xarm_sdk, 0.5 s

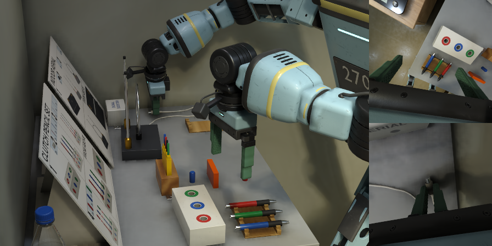R 332 -710 20, -8 -20 -98, -27 -94 21, 13. L 485 19 211, 0 0 -100, 0 -100 0, 110. Base. Camera 1068 978 795, -41 -82 -41, -90 45 0
right.set_servo_cartesian([332.4, -710.3, 19.9, 167.9, 1.2, -16.1])
right.set_gripper_position(97)
left.set_servo_cartesian([485.2, 19.0, 211.1, -180.0, 0.0, 0.0])
left.set_gripper_position(850)
base.move(0.0, 0.0, 0.0)

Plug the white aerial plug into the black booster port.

right.set_servo_cartesian([364.7, -704.1, 38.8, 167.9, 1.1, -15.6])
right.set_gripper_position(0)
left.set_servo_cartesian([485.2, 19.1, 211.0, -180.0, 0.0, 0.0])
